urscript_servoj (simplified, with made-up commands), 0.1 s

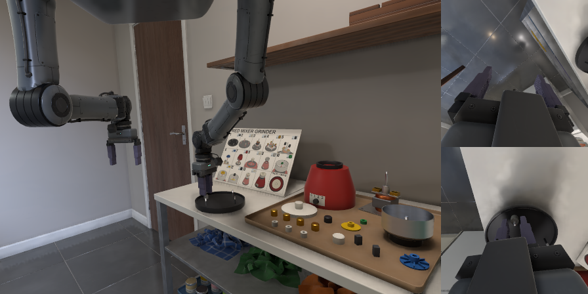R joints 15 -2 -29 55 -14 -68 -13, 436 -58 47, 0 0 -100, 82 -58 0, 26. L joints -8 2 -6 104 14 -96 -16, 382 234 189, 0 0 -100, -15 -99 0, 94. Torso joints 711. Base. Camera -559 -178 365, 99 5 -14, 5 -100 -5
right: servoj([0.2589, -0.0386, -0.5076, 0.9599, -0.2484, -1.1914, -0.2218])
right: rq_move(184)
left: servoj([-0.1462, 0.0393, -0.1091, 1.8155, 0.2447, -1.6707, -0.2837])
left: rq_move(0)
set_torso([0.711])
set_base([0.000, 0.000, 0.0000])

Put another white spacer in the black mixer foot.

right: servoj([0.1381, 0.0054, -0.4473, 1.1769, -0.2461, -1.2962, -0.1614])
right: rq_move(157)
